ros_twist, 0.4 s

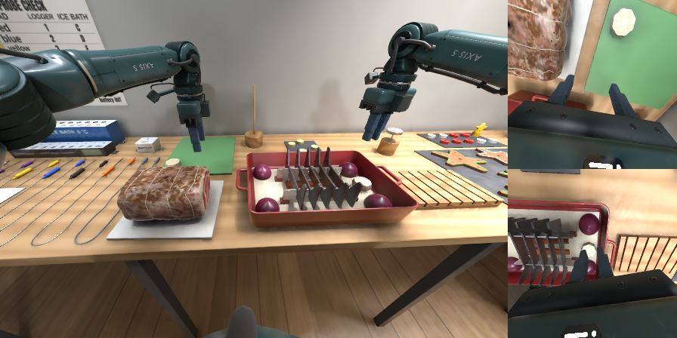R 540 -355 150, 1 1 -100, 26 -97 -1, 18. L 586 132 122, -1 0 -100, 100 5 -1, 66. Base. Head -3 34. Camera 117 -5 339, 82 -5 -56, -5 -100 0

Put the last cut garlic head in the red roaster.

right_twist: {linear: {x: 0.000, y: 0.000, z: 0.000}, angular: {x: 0.00, y: 0.00, z: 0.00}}
right_gripper: {position: 0.018}
left_twist: {linear: {x: 0.054, y: 0.193, z: -0.067}, angular: {x: -0.01, y: 0.00, z: 0.25}}
left_gripper: {position: 0.066}
cmd_vel: {linear: {x: 0.000, y: 0.000}, angular: {z: 0.000}}
head: {pan: 0.00, tilt: 0.00}
